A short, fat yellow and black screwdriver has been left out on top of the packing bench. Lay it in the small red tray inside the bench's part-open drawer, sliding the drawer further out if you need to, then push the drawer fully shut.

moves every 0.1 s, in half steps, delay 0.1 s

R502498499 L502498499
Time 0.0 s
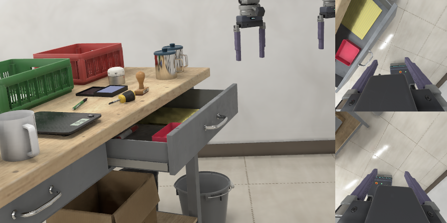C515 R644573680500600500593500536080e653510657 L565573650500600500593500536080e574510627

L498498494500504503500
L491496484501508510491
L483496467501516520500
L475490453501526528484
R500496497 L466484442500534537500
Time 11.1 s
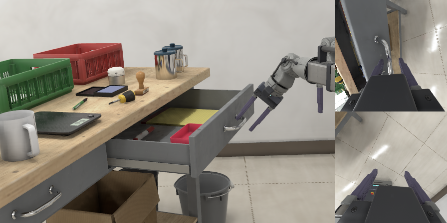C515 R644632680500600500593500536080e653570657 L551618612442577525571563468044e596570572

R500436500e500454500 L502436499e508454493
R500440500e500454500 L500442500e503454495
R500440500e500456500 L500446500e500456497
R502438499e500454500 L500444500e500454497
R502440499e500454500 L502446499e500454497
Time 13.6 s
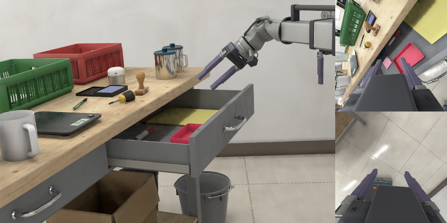C515 R644606680500600500593500536080e653543657 L520583613424564512560563549056e579543583

L432486500531454505500
L432488500531454505503
L432490500532452504500
L431492499534452505500
L431496499534454505500
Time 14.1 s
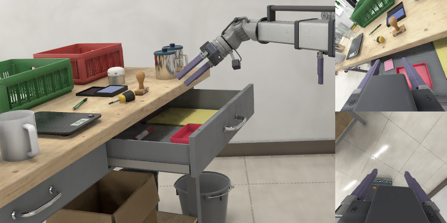C515 R644606680500600500593500536080e653543657 L502581614420560496528545585064e564543595

L433498499531454505505
L435500501531454505500
L435502501531454505500
L436504499531454505500
L441506498530456504503
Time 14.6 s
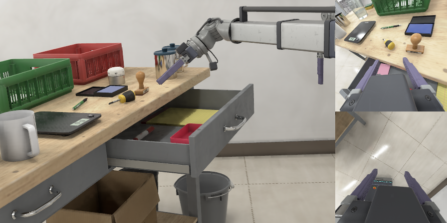C515 R644606680500600500593500536080e653543657 L484581614423560479488518598069e546543606

L456506501524468503500
L472502501514480501500
L489498499506490500500
hold
hold
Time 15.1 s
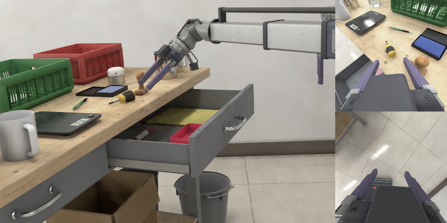C515 R644606681500600500593500536080e653543657 L473583615428563470462500593072e533543613

hold
hold
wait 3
L496498495502500499497
L489502493503502497491
L477508488503504495500
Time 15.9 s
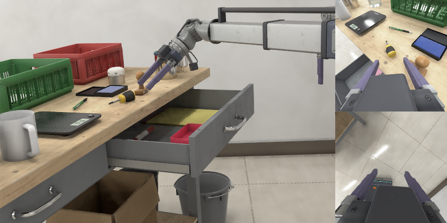C515 R644606681500600500593500536080e653543657 L473583615428563471462500593072e533543613

L466512482503504492486
L461516478504504489500
L463518482505504488497
L469518485505502488500
L478518490505502488500
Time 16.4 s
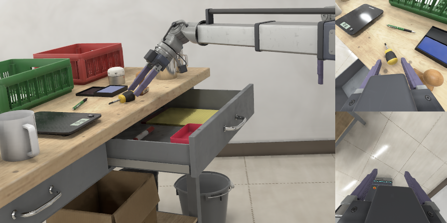C515 R644606680500600500593500536080e653543657 L464587611434571476466500594057e523543607

L486512493505500490500
L493506495503500495500
L497502497
hold
L502498499500500500500
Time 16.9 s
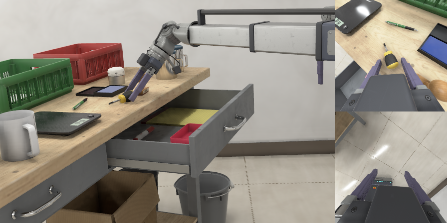C515 R644606680500600500593500536080e653543657 L461590609438575478466500594057e516543605

L502496499500500500460
L502496499500500500460
L502496499500500500460
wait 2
L502496499500500500460
L502496499500500500460
hold
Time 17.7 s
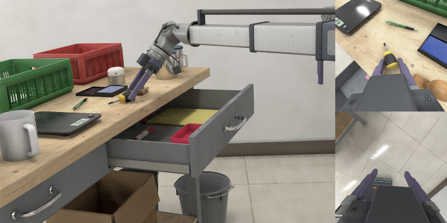C515 R644606680500600500593500536080e653543657 L461590610438575478466500594039e516543605

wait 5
L500496497
hold
hold
hold
L500490500498500504500
L499480498496500511500
L502466499494502518500
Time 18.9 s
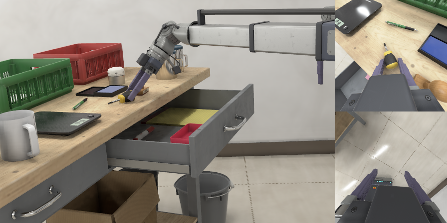C515 R644606680500600500593500536080e653543657 L460590609437575477466500594039e516543605

L506458498491506523500
L519460497493516519500
L533470498496528514500
L547482497499540508500
L557492499500546503500
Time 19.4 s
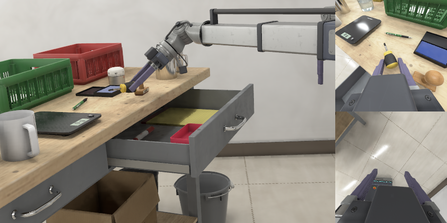C515 R644606681500600500593500536080e653543657 L464582609424562482477500597039e527543601

L562496499500548500500
L562498502500550500500
L554500501499550498500
L545500501497548497500
L537504503497548497500
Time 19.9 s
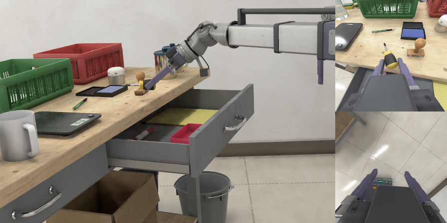C515 R644606680500600500593500536080e653543657 L479582609423562516521501598039e543543580

L531506502495550497500
L527506503495548497500
L527506503495546497500
L527506503495548497500
L528508502493550498500
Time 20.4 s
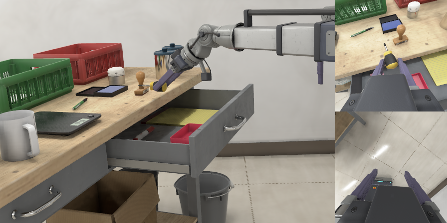C515 R644606680500600500593500536080e653543657 L487584610438565544560503580039e543543565

L528508499493550498500
L530508501495550497500
L530508501495550497500
L531508500495550497500
L531508500493550498500
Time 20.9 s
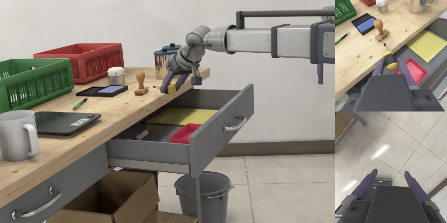C515 R644606680500600500593500536080e653543657 L494587611464569562589505545039e536543555

L530508498493548498500
L533508498493550495500
L531508497493550495500
L530506495495548497500
L529506494495546497500
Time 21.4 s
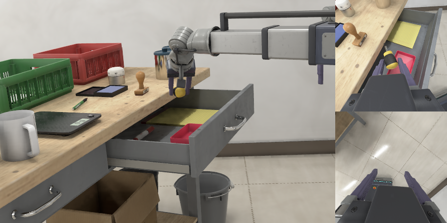C515 R644606680500600500593500536080e653543657 L502589610496574567600504501039e525543553

L529504494495546497500
L526504494495544497500
L522502495496534498500
L515500495497522500500
hold
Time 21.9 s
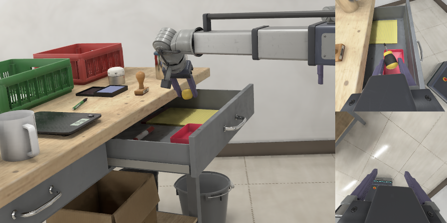C515 R644606680500600500593500536080e653543657 L509591609523577560593501464039e515543557

hold
L502498499500500500500
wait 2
R502504499e500506500 L500504500e498506501
R502516499e500518500 L500516500e498518501
R502532499e500534500 L502530499e498534501
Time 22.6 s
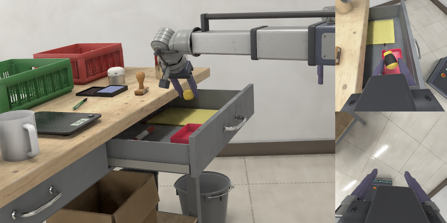C515 R644606680500600500593500536080e653543657 L509592608526577558591500459039e514543558

R500544500e500542500 L502542499e500542503
R502554499e500546500 L502554499e502546506
R502556499e500546500 L503556500e501546507
R502556499e500544500 L502552499502500499500e500544506
R500558500e500546500 L502552499e500546503
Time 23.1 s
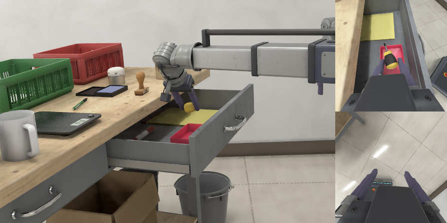C515 R644617680500600500593500536080e653554657 L510603609525578557591500460039e515554558

R500556500e500546500 L500548500e498546501
R502556499e500544500 L500548500e500544500
R502554499e502544499 L502548499e500544500
R502556499e500544500 L502548499e500544500
R502556499e500546500 L502550499e500546500
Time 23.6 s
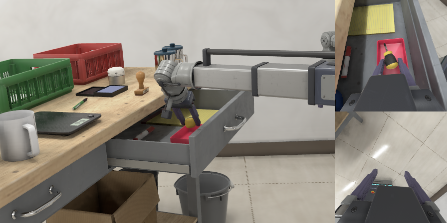C515 R644629680500600500593500536080e653567657 L509616609525578557591500460039e514567559

R502554499e500546500 L502548499e500546500
R500546500e500544500 L502540499e499544496
R500534500e500536500 L502528499e498536494
R500514500 Le497516497
R502500499 L502498499
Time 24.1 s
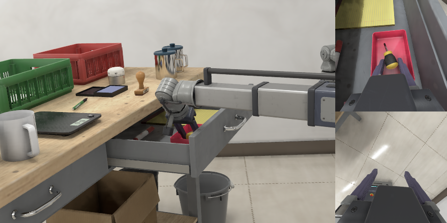C515 R644641680500600500593500536080e653579657 L510627609526577558591500460039e514579558

hold
hold
hold
L500498500500500500511
hold
hold
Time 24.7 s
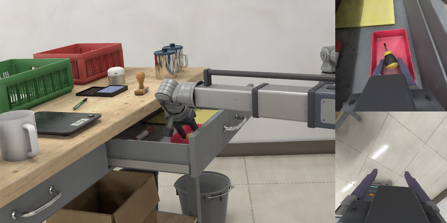C515 R644642680500600500593500536080e653579657 L509627609526577558591500460039e514579558

hold
hold
hold
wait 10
R502494499 L502494499
R502482499e500484500 L502482499e500484500
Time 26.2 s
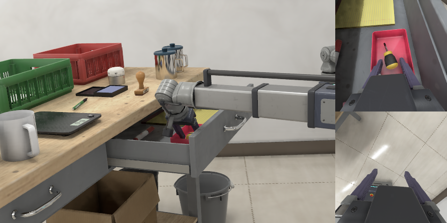C515 R644642680500600500593500536080e653579657 L509627609526577558591500460050e514579558

R502464499e500468500 L502464499e500468500
R500450500e500456500 L500448500e499456498
R500440500e500454500 L500440500e499454496
R500438500e500454500 L502440499e498454494
R502440499e500454500 L503442500e500454497
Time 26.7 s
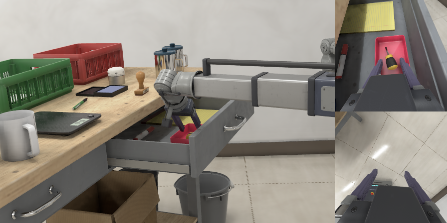C515 R644633680500600500593500536080e653570657 L509619609526576559591500460050e514570558

R502448499e502454499 L503452500e503454503
R502466499e500468500 L502470499e502468506
hold
hold
hold
